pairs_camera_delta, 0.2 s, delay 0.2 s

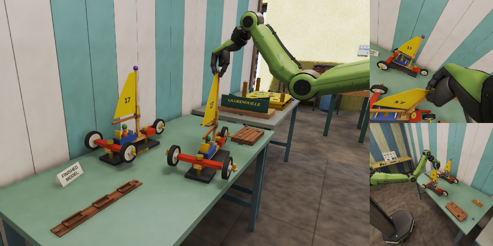R 137 -196 968, -8 95 30, -70 -27 66, 2, tips 16 39 123, 24 55 125, 6 56 124, -10 43 56. Base. Camera 493, 3 -95 -31

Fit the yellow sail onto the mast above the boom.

position x=-1 y=+14 z=+5 rotation rx=-0.4 ry=+0.1 rz=-0.3 grip=-2 thumb thumb_x=+2 thumb_y=+12 thumb_z=-5 index index_x=-3 index_y=-10 index_z=-4 middle middle_x=+0 middle_y=-4 middle_z=-2 ring ring_x=+0 ring_y=+0 ring_z=+0 | base forward=+0 left=+0 turn_left=+0.0
